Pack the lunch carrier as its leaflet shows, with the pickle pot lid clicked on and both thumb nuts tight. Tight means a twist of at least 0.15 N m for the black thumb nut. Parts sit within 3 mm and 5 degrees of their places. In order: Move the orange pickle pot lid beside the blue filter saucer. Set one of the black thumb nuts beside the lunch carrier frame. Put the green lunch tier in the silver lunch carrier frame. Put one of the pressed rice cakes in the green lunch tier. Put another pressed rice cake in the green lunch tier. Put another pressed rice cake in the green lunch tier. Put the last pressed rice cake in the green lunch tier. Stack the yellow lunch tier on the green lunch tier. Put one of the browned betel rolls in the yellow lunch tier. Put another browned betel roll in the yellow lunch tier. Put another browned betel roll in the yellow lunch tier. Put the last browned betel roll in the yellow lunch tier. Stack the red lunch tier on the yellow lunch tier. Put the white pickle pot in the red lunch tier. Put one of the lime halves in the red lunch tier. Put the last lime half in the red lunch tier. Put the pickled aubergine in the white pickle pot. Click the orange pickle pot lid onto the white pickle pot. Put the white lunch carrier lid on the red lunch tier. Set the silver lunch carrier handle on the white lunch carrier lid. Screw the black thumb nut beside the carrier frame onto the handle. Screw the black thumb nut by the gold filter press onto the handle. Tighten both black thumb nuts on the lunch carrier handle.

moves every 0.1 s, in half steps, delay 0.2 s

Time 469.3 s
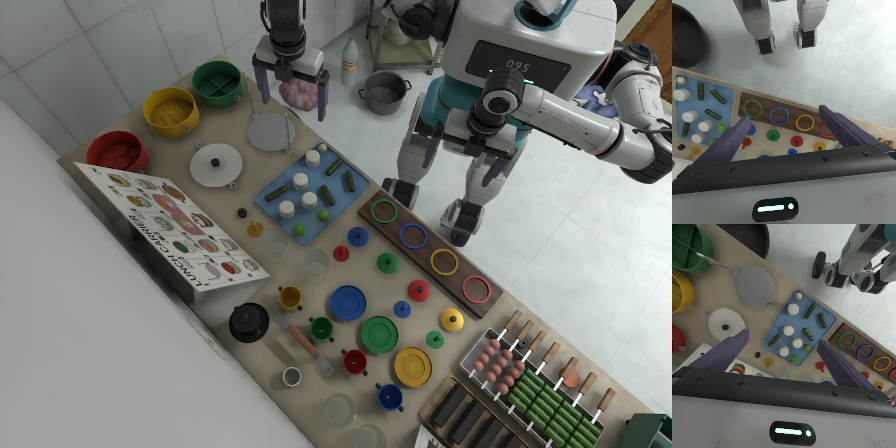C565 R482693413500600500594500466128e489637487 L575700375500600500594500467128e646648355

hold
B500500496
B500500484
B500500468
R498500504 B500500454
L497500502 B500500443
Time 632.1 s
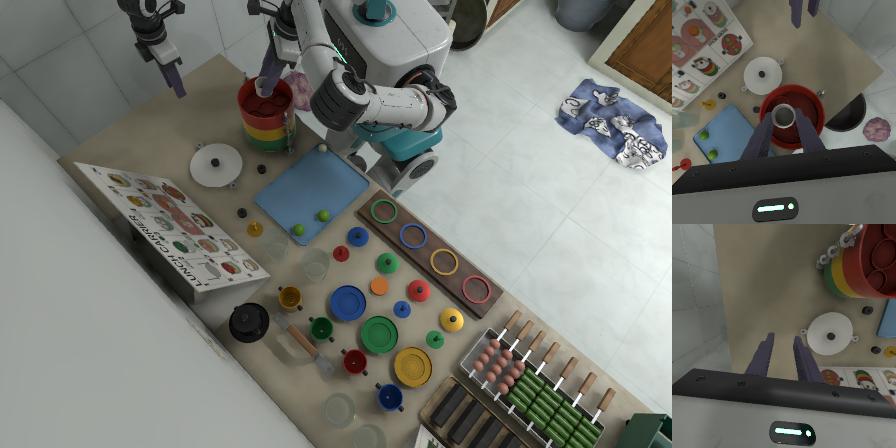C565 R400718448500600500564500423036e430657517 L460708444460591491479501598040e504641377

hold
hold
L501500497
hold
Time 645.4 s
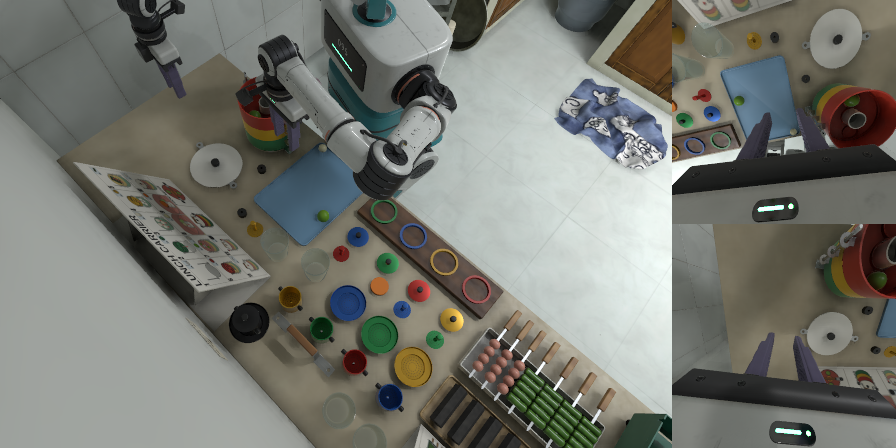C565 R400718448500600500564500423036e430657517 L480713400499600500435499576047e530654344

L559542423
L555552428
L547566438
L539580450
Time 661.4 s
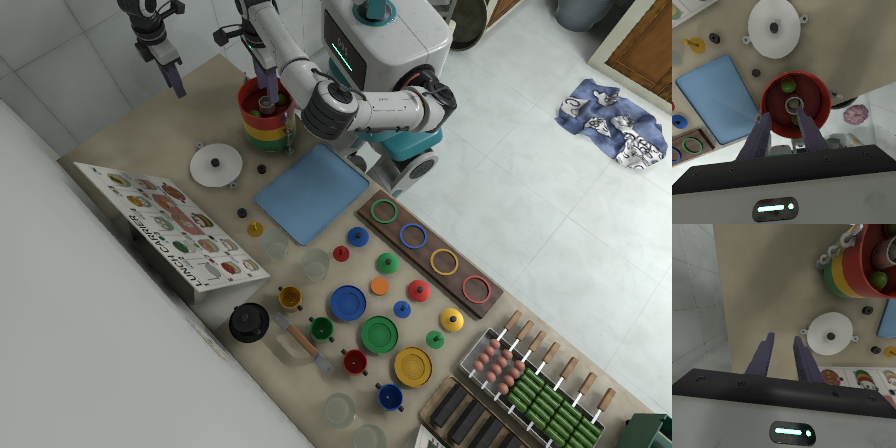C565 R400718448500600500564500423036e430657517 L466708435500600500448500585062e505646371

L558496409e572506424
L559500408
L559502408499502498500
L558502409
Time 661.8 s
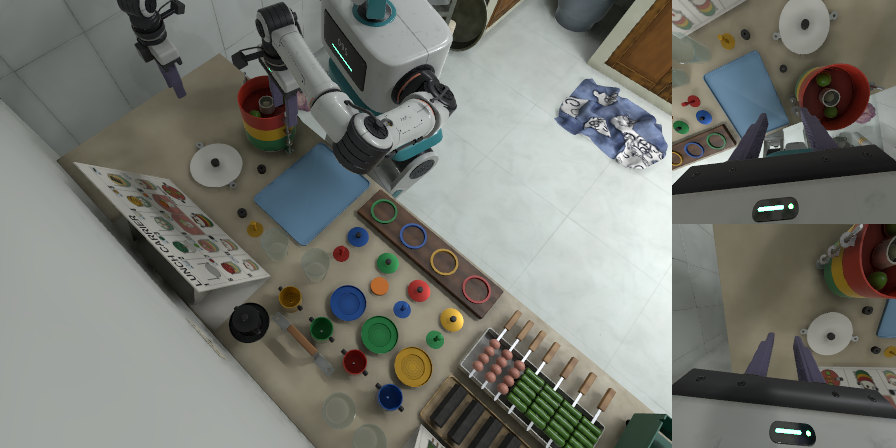C565 R400718448500600500564500423036e430657517 L478707416499600500448499585061e521648353

L559502408
L560502410
L559504411
L558506409
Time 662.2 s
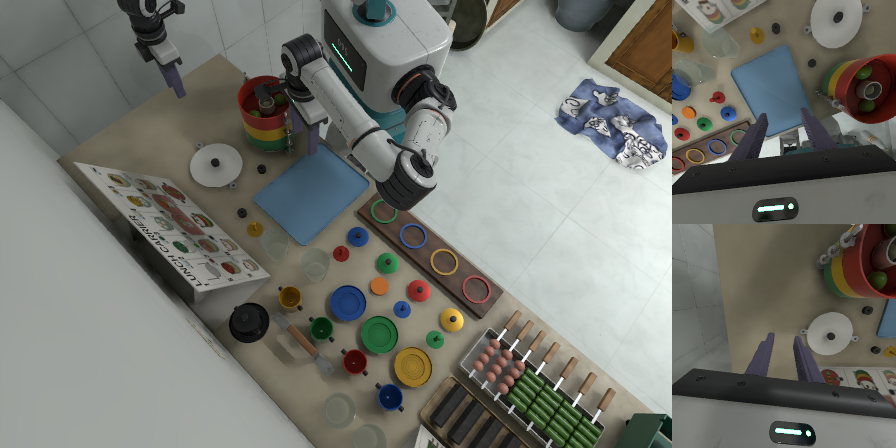C565 R400718448500600500564500423036e430657517 L491707395499600501449499586061e541655340

L558508409e599538476
L558510409e598538486
L559512408
L558516409499502498500
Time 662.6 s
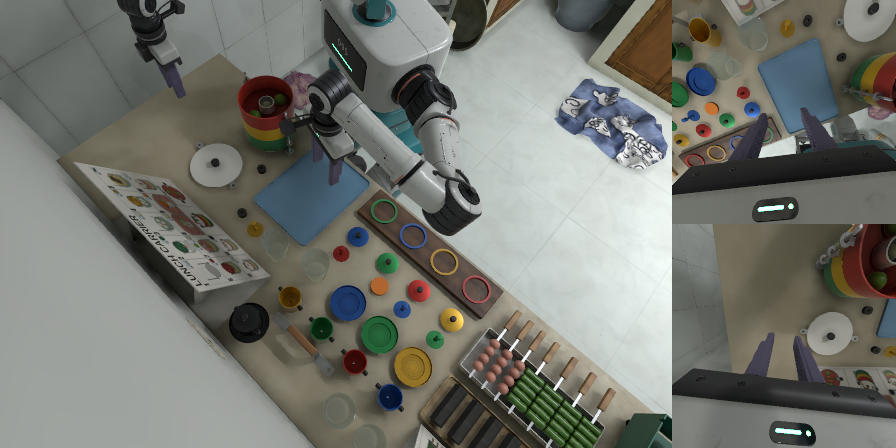C565 R400718448500600500564500423036e430657517 L504708376499600501449499586061e563665334

L558520409
L556524410
L555528413
L555534413
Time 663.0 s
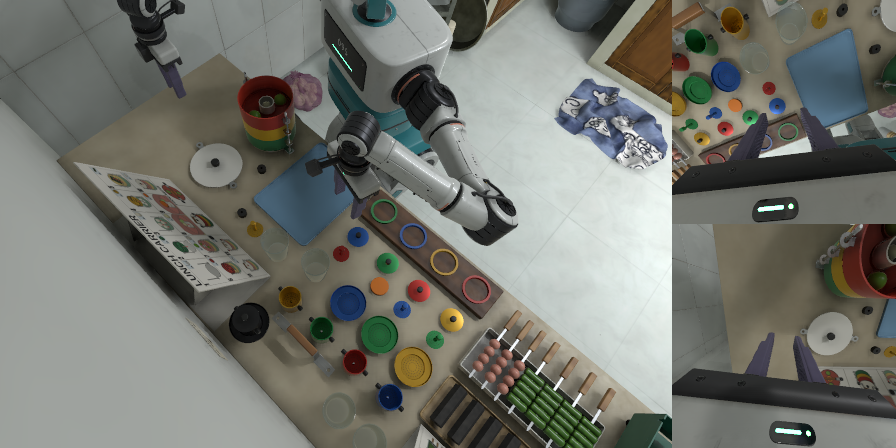C565 R400718448500600500564500423036e430657517 L517713356499600501449499586061e583676336

L554542414
L550552419
L546562424
L541574432
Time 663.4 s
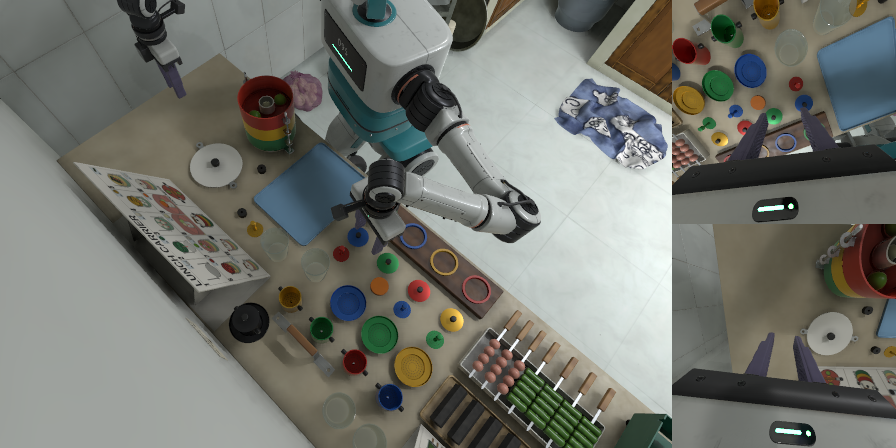C565 R400718448500600500564500423036e431657517 L529722338500600501449499586061e598684341

L536584445e538522528
L524590460497502499500e531520522
L514592474
L507576486
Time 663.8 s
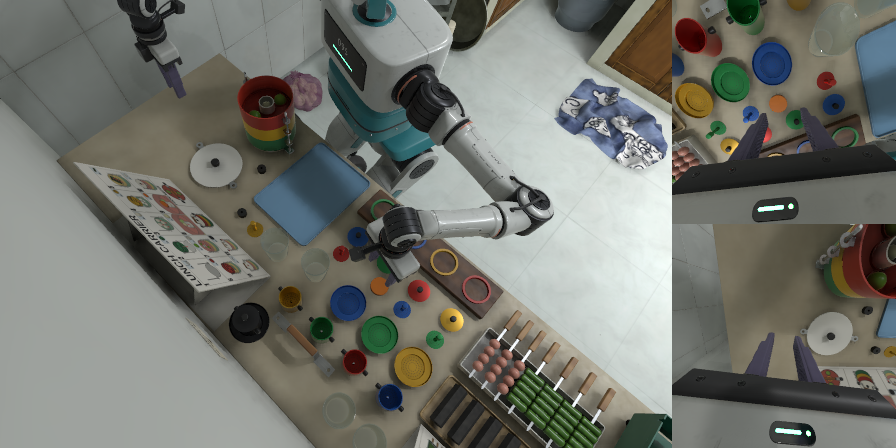C565 R400718448500600500564500423036e430657517 L536739326500600501450499587061e606688347

L504554495
L502528499
hold
hold
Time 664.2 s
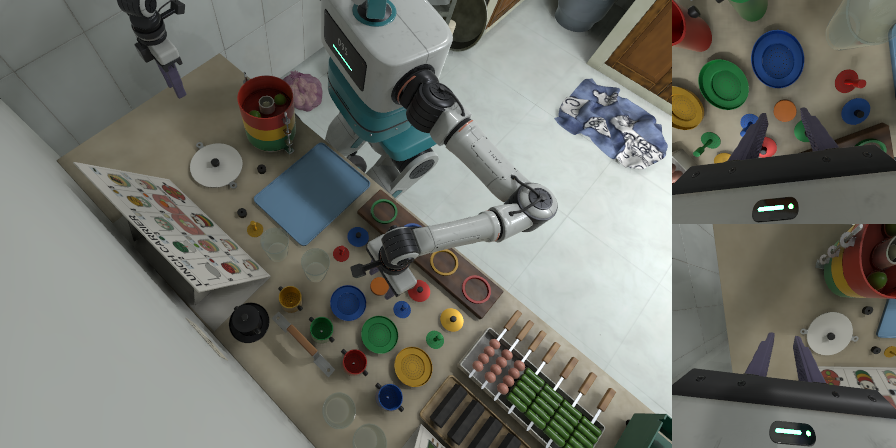C565 R400718448500600500564500423036e430657517 L537752324500600500450500587061e608688348

hold
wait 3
L498520501
L497536502
L498536501
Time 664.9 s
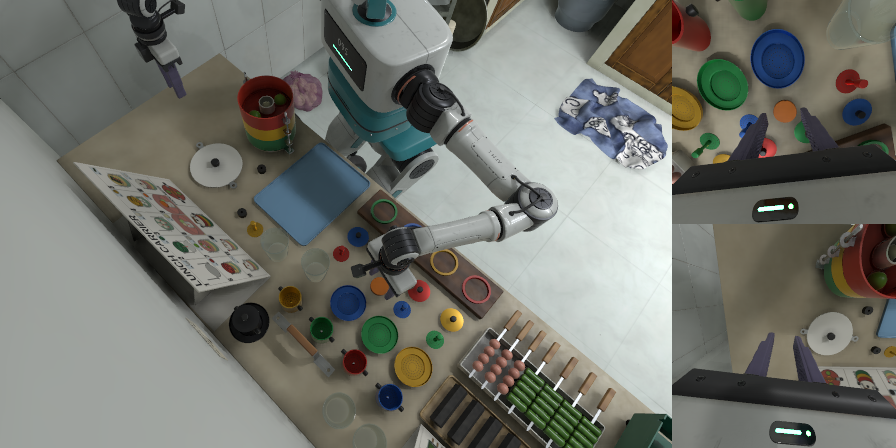C565 R400718448500600500564500423036e430657517 L537752324500600500450500587061e608688348

L500526500
hold
L500502500
hold
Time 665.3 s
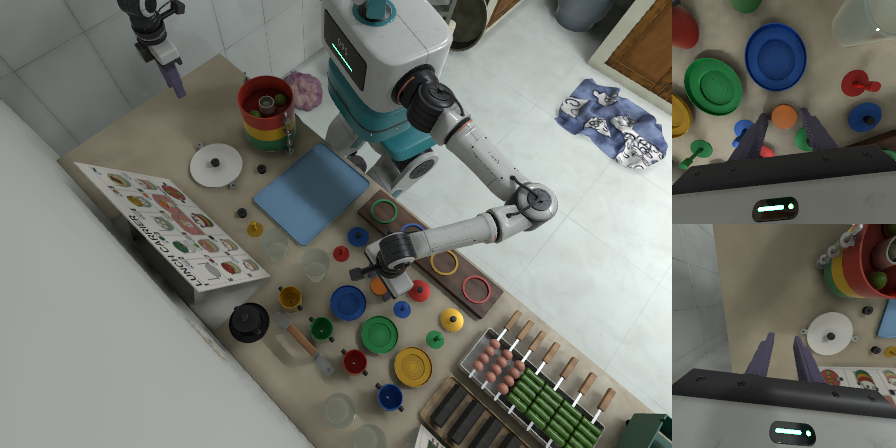C565 R400718448500600500564500423036e430657517 L537759324500600500450500587061e608688348

L500500500500500500468
hold
hold
hold
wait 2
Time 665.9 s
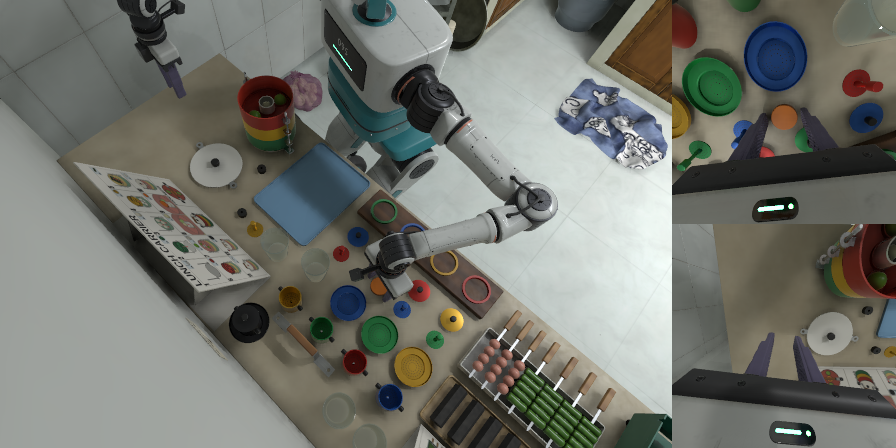C565 R400718448500600500564500423036e430657517 L537759324500600500450500587048e608688348

hold
hold
L500472500
L498440501
L499418503e496508498
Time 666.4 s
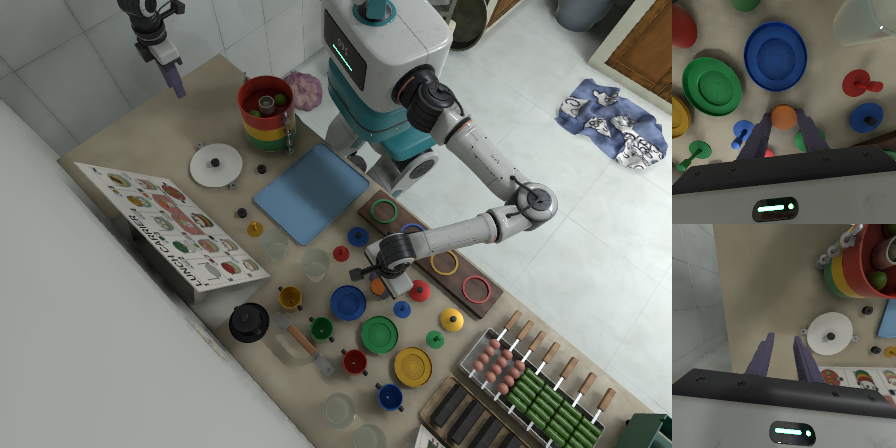C565 R400718448500600500564500423036e430657517 L537757324500600500450500587047e608688348

L497404507
L487404520
L475410538
L464422555
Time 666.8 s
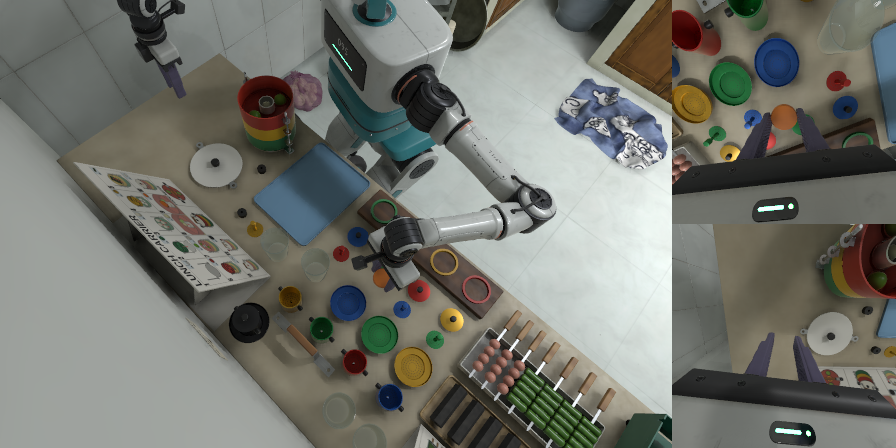C565 R400718448500600500564500423036e430657517 L536737326500600500450500587047e606688347

L457436569502498499500
L451448578
L447458580
L447466583
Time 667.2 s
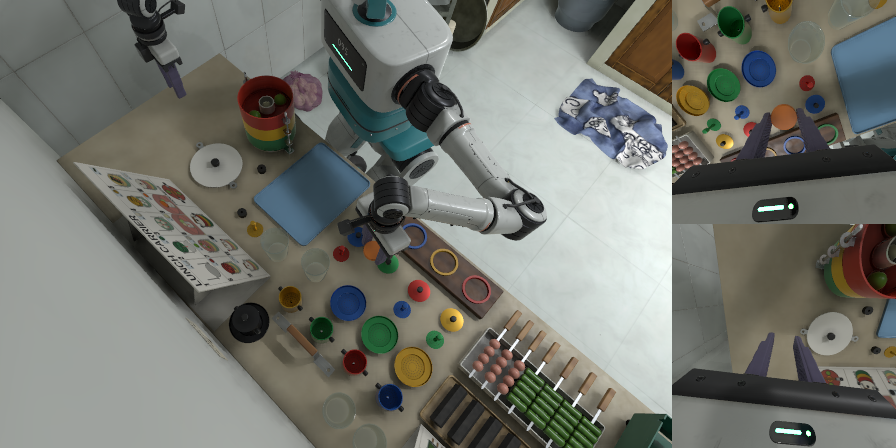C565 R400718448500600500564500423036e430657517 L527722341500600499449501586047e596683340

L445470587
L443476588e426458479
L443480588
L443482588
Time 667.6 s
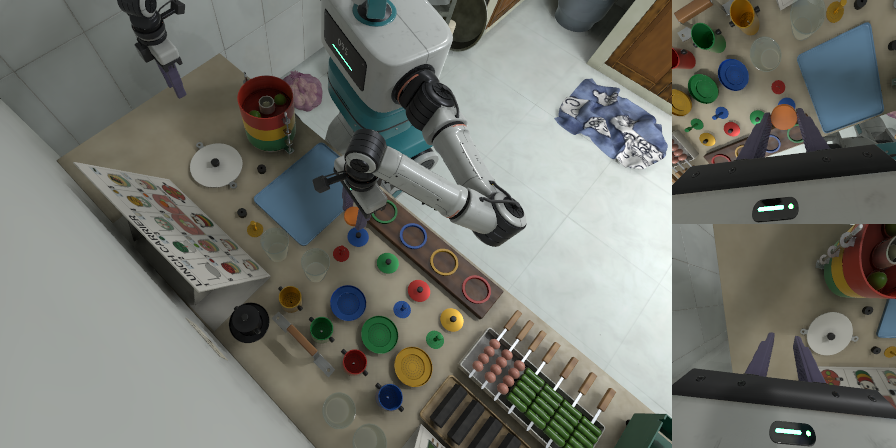C565 R400718448500600500564500423036e430657517 L515715359500600499449501586047e580675335

L441484589501498502500
L441488589
L441490589e405454515
L441492589e406454524
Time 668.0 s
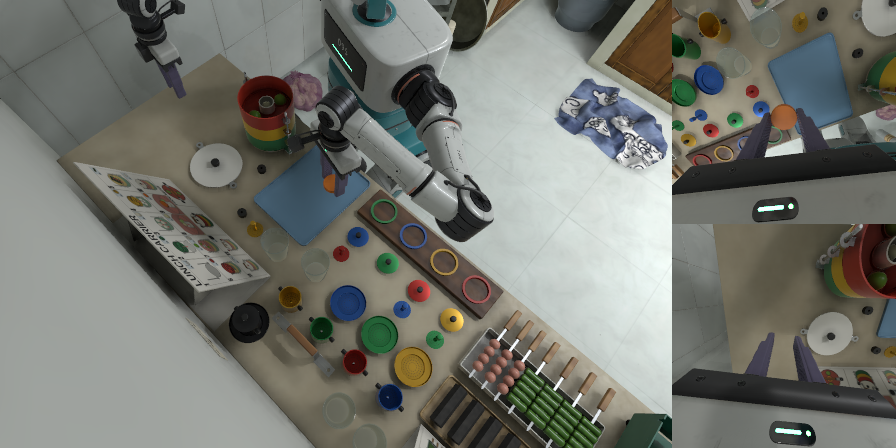C565 R400718448500600500564500423036e430657517 L502712379500600499449501586047e558664334

L441492589e404458532
L440494590e404464539
L440496590e408468546
L441496589e412470556
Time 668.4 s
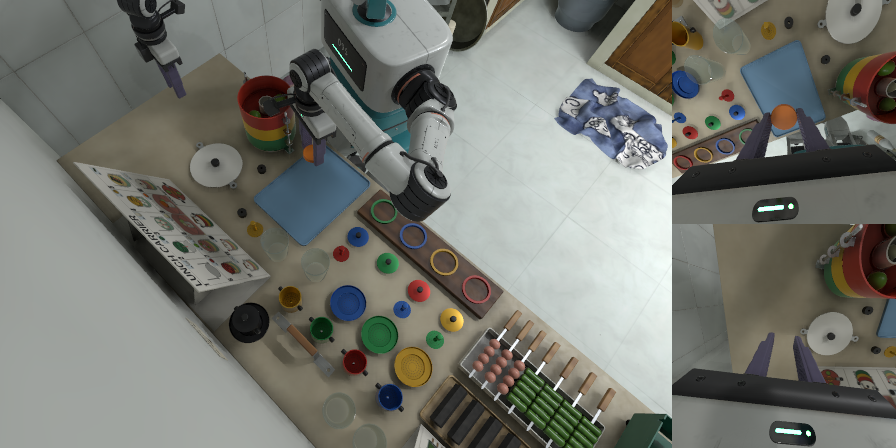C565 R400718448500600500564500423036e431657517 L490710398501600499449501586047e536655342

L440496587
L440498590
L440500590501498502500
L438500588
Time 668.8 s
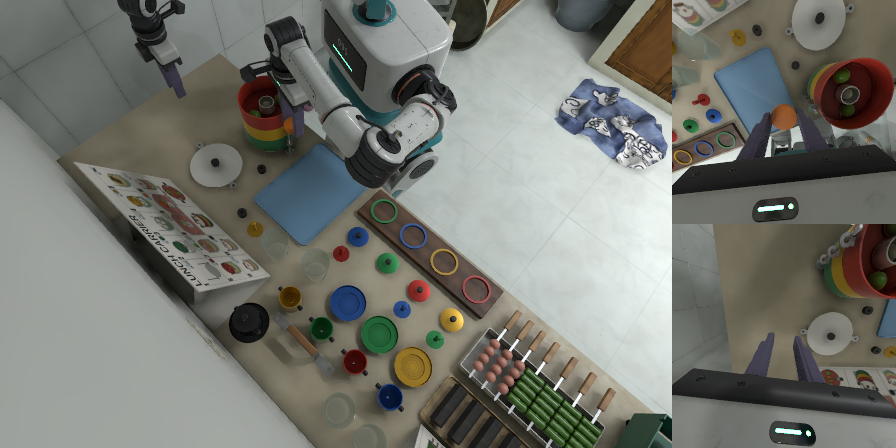C565 R400718448500600500564500423036e430657517 L477709418501600499449501586047e517649356

L440502587
L444506585
L446512578
L462524551
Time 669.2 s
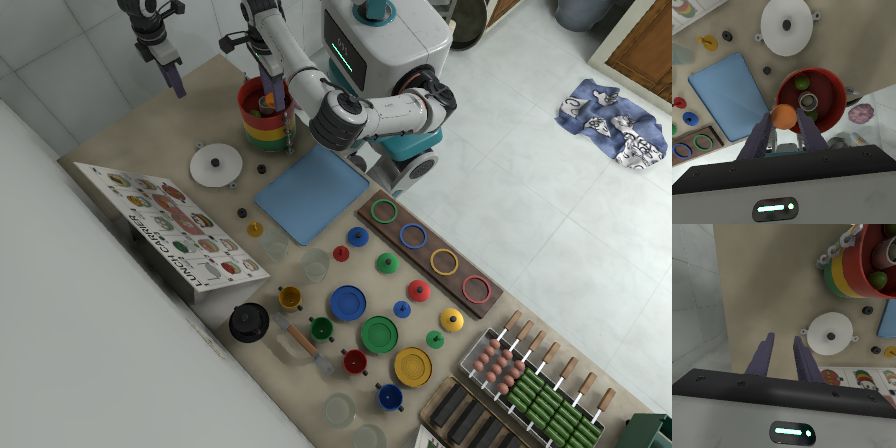C565 R400718448500600500564500423036e430657517 L465709438501600499448502585047e502647374

L481534522
L492524506
L498508501503500501500
hold
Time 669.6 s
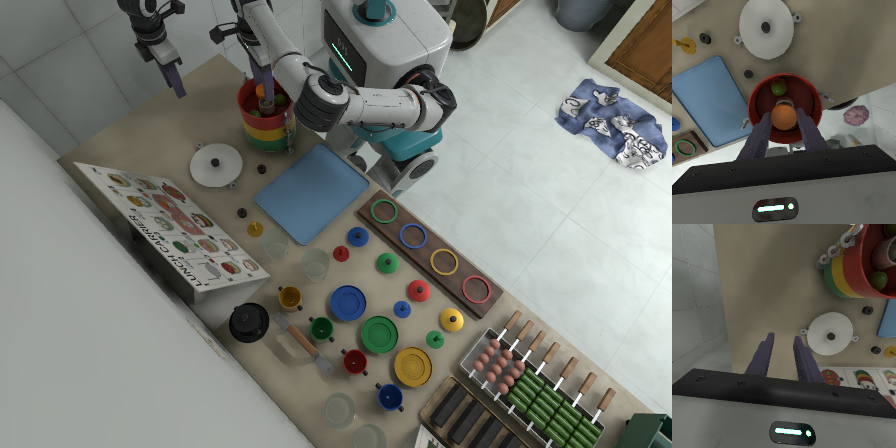C565 R400718448500600500564500423036e431657517 L460715445500600499448501585047e497649380

hold
hold
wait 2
L499520498
L499538498
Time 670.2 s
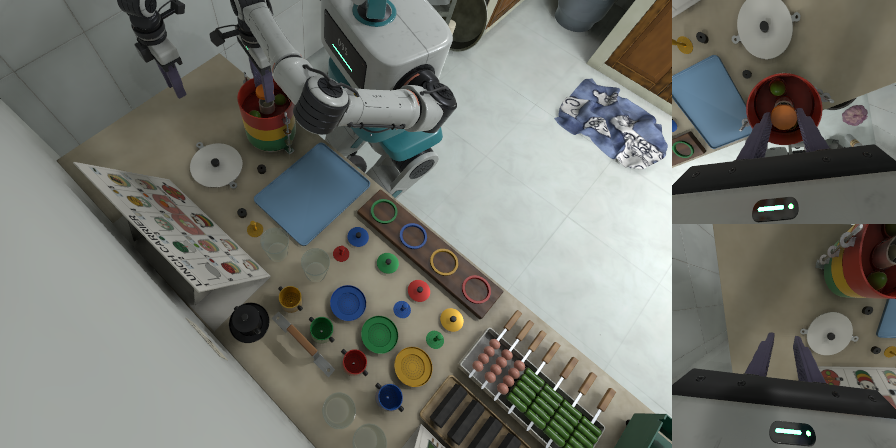C565 R400718448500600500564500423036e430657517 L460715445500600500448500585047e498649380

L499538498
L500528500
L500520500
L500516500
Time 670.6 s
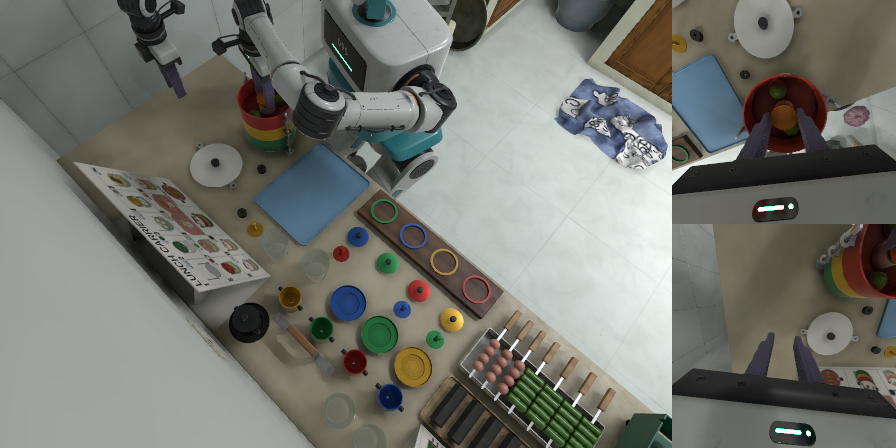C565 R400718448500600500564500423036e430657517 L459722445500600500448500585047e496653379

L500514500
L500512500
L500512500
L500516500
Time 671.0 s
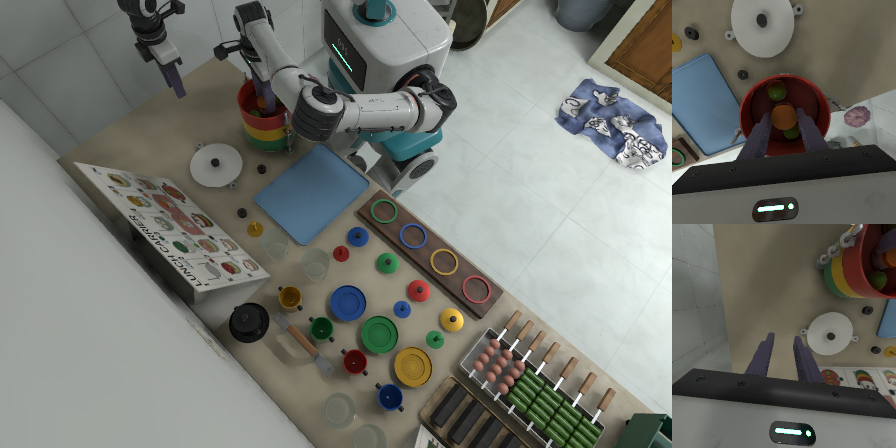C565 R400718448500600500564500423036e430657517 L460725445500600500448500585047e496654379

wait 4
L499508498
L499500498
L500494500
L500490500
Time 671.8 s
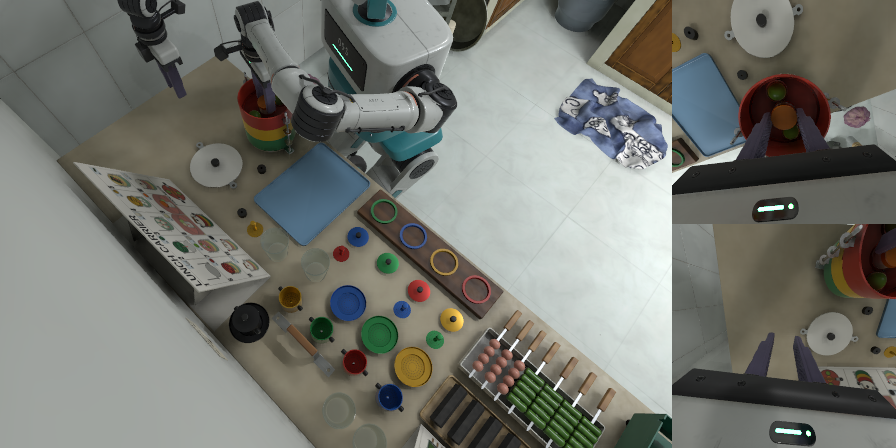C565 R400718448500600500564500423036e430657517 L459725445500600500448500585047e496654379

L500490500
hold
hold
hold
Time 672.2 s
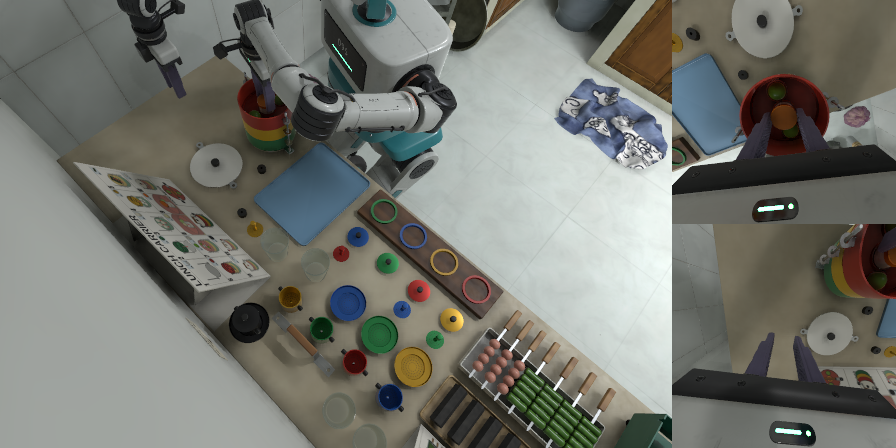C565 R400718448500600500564500423036e431657517 L459723445500600500448500585047e496653379

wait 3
L500506500
L500510500
hold
L500504500500500500510
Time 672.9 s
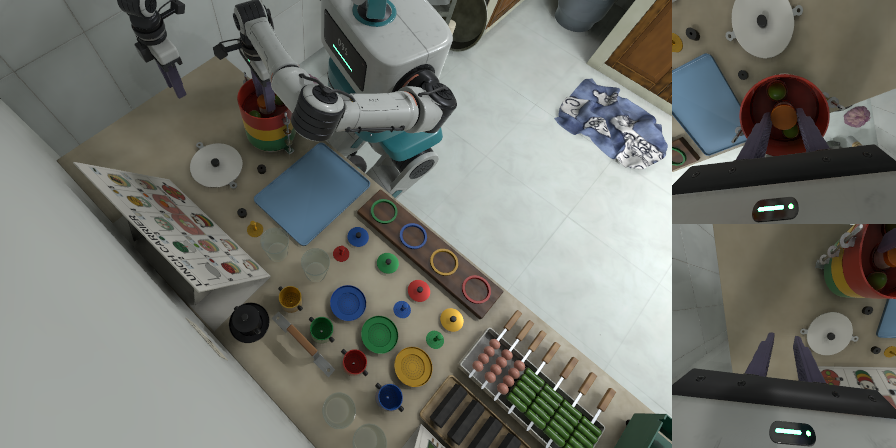C565 R400718448500600500564500423036e430657517 L459724445500600500448500585047e496654379

L500504500500500500507
hold
hold
hold
hold
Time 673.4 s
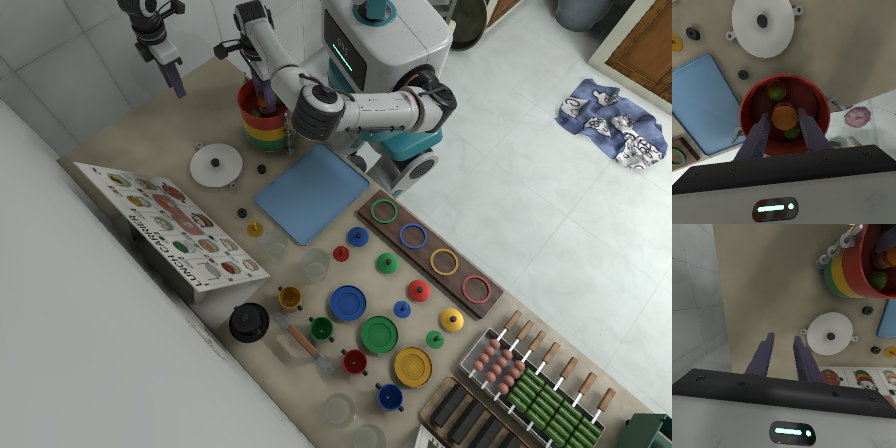C565 R400718448500600500564500423036e430657517 L460725445500600500448500585054e496654379

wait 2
L500472500
L499444496500500500472
L505440468500508500500
R502502496 L511452437500516500500
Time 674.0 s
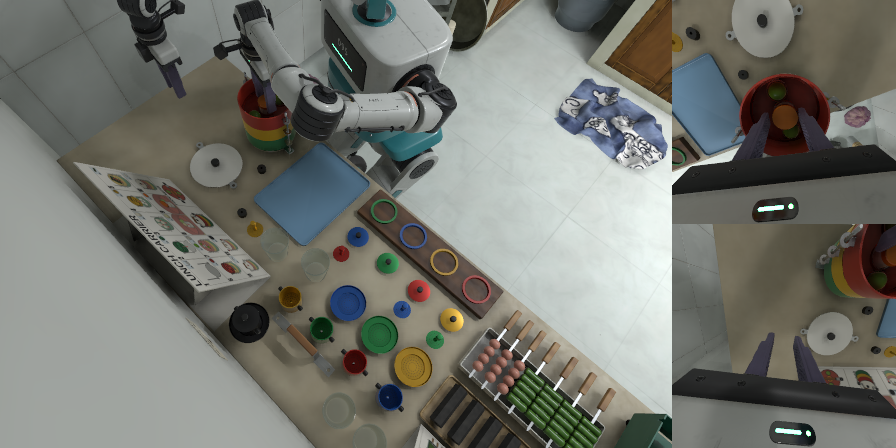C565 R400718448500600500564500423036e430657517 L459720444500600500448500585054e497651379

R511510481 L515472414500520500500
R524522463 L516488401499524498500
R532534447 L519496394499524498500
R539540436e501506451 L519498394499524498500
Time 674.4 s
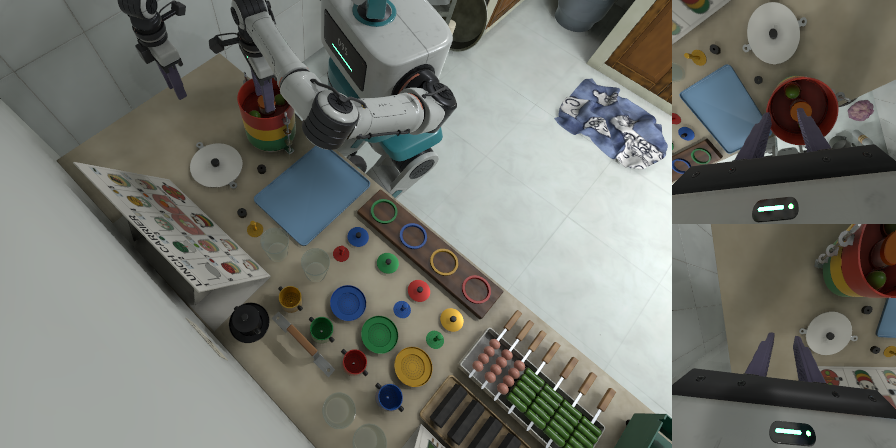C565 R402720445500600500564500423036e430657514 L462712430499600500459499591027e506651365

R543544431 L519500394500524500500
R543546431 L519500394500524500500e561520440
R543548431 L517500395499524498500e561520448
R543550434 L517500395497526499500e560520456
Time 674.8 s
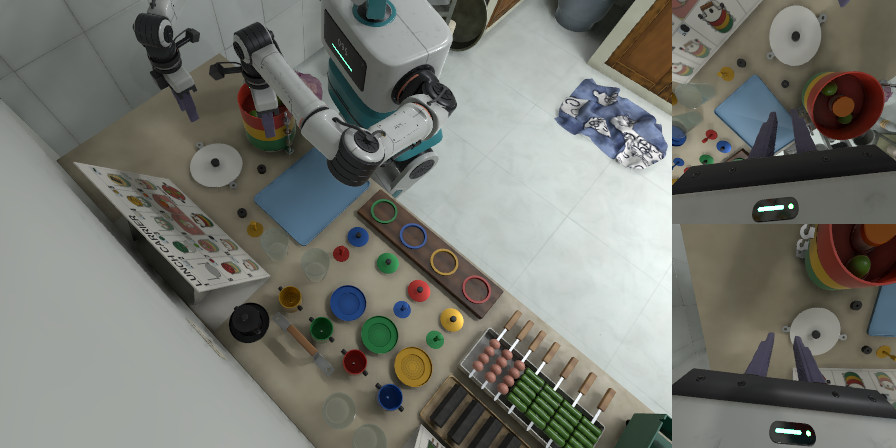C565 R411729431500600500564500423036e431660502 L466711406499600501477499597026e519656350

R538554441 L517502395497526499500e560520460
R532556450 L519502394499524498500
R519550471 L517502395499524498500
R507540488 L517502395498524501500
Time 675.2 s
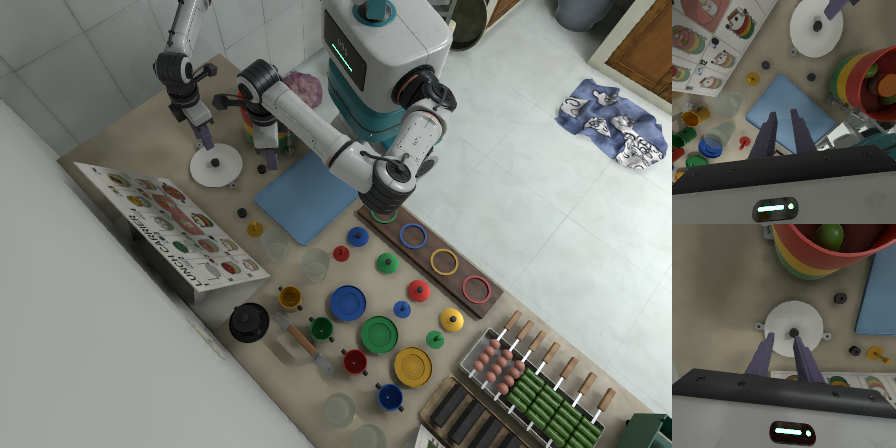C565 R420740417500600500564500423036e432666489 L470711383500600501496499600026e533661341

R501522497 L517502395498524501500
L517504395500526500500
L517508395499526498500
L517508395497524499500
